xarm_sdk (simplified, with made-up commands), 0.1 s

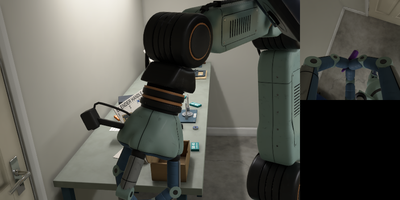R 247 343 1334, 26 36 -90, -11 -91 -40, 1, tips 0 -10 132, 5 2 130, -8 5 132. Base. Camera 126 680 1629, 22 -91 -34, -98 -20 -9
arm.set_servo_cartesian([247.4, 342.8, 1333.9, -156.1, -11.5, -12.1])
arm.set_gripper_position(4)
arm.move_thumb(0.0, -10.1, 132.3)
arm.move_index(5.1, 2.4, 130.4)
arm.move_middle(-7.7, 5.1, 132.0)
base.move(0.0, 0.0, 0.0)

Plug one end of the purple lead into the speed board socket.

arm.set_servo_cartesian([248.7, 342.7, 1333.3, -156.1, -11.5, -12.1])
arm.set_gripper_position(2)
arm.move_thumb(0.0, -6.3, 129.9)
arm.move_index(1.1, 0.9, 127.9)
arm.move_middle(-1.8, 1.0, 127.7)
base.move(-32.5, 4.0, -0.1)
